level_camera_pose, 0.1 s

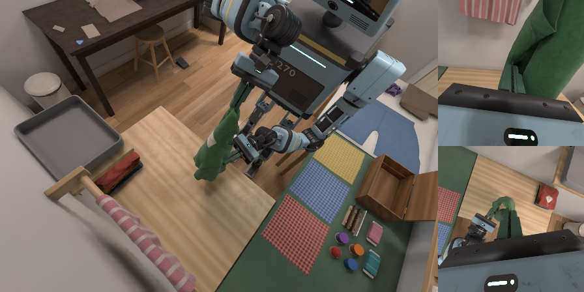R 105 424 364, -34 85 -41, -94 -29 18, 3. L 117 678 301, -82 4 -57, -57 -2 82, 2. Base. Camera 1709, 12 87 47, 99 -14 0
R526606341466585459406471518003 L529669325418504443443498582002 B500500500

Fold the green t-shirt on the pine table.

R526606341466585459406471518005 L529670325418504443443498582001 B495504500
